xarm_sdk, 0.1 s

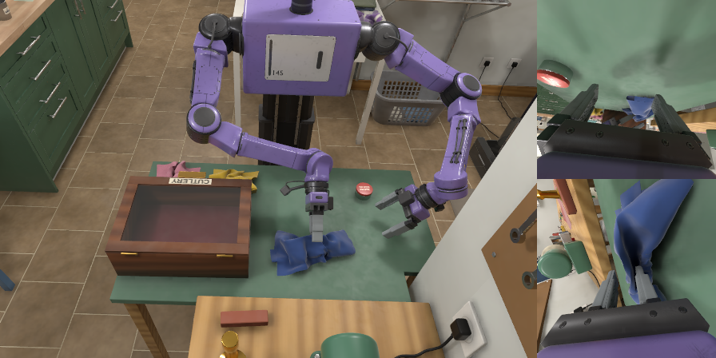R 559 52 57, 82 0 -57, -57 0 -82, 33. L 488 260 53, 0 -64 -76, 100 -1 0, 94. Base. Camera 1150 -117 931, -68 3 -73, 0 100 4
right.set_servo_cartesian([559.4, 51.8, 56.8, -124.8, -0.2, -90.0])
right.set_gripper_position(297)
left.set_servo_cartesian([488.2, 260.5, 52.6, 179.8, 40.1, 89.5])
left.set_gripper_position(850)
base.move(0.0, 0.0, 0.0)

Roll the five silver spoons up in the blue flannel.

right.set_servo_cartesian([540.8, 51.9, 69.5, -129.5, -0.2, -90.0])
left.set_servo_cartesian([488.3, 260.4, 52.2, 179.8, 40.1, 89.6])
